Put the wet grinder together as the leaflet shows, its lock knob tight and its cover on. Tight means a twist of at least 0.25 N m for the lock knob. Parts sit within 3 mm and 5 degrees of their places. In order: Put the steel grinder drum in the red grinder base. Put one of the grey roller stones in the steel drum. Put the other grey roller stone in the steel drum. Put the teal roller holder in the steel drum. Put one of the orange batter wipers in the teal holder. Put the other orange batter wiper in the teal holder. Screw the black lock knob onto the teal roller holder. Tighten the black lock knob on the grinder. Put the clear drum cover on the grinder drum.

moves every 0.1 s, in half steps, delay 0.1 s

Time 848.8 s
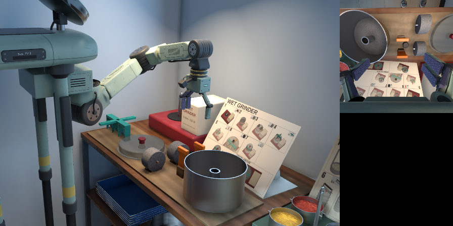C519 R529611571500600500443500582120e474574638

hold
hold
hold
hold
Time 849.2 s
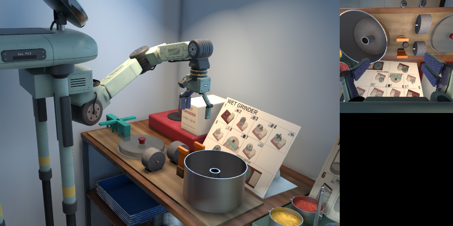C519 R529611571500600500443500582120e474574638

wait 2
R498504487498492499460
R495510474498482496460
R489516461497472493460
R487520452498466492460e512502491
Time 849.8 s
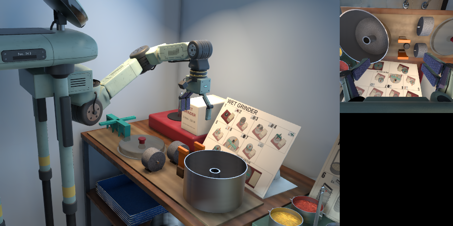C519 R529612568501600499438501578117e474573638

R490520447496464491460e522512487
R491522445496464491460e523510486
R490520447496464491460e526514483
R487520448496462491460e526510480
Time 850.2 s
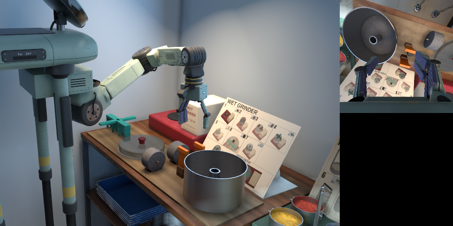C519 R526616558508600499420507560084e477574635

R487522448495462492465e526506476
R487522448495462492500e533512473
R487520448496464491500e530506469
R490522447496464491500e532510466
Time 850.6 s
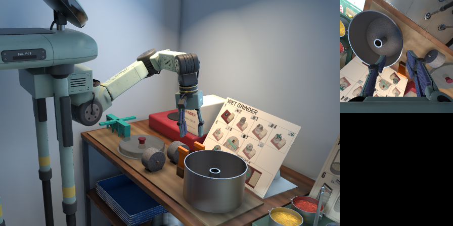C519 R524621547514599499408513536048e483576631

R490522450496462491500e534514462
R489524452496462491500e531504460
R489528456496462491500e525500462
R490528459496462491500e532514463
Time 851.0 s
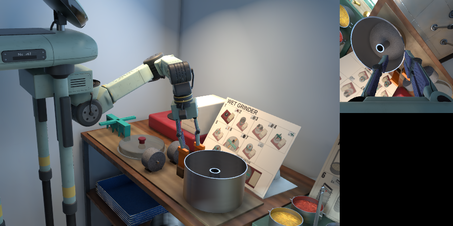C519 R522625536521598502403520510040e490577623

R492536470495464492500e527520470
R497538482497468493500e517510480
R499534495497474493500
R499526497499482495500
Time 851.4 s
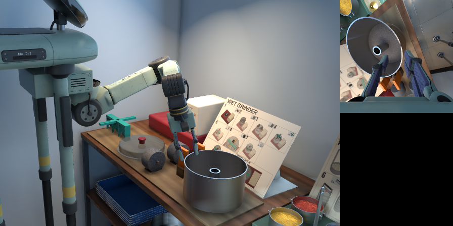C519 R520633530525597506405526484040e495579616

R500516500499490497500
hold
hold
hold
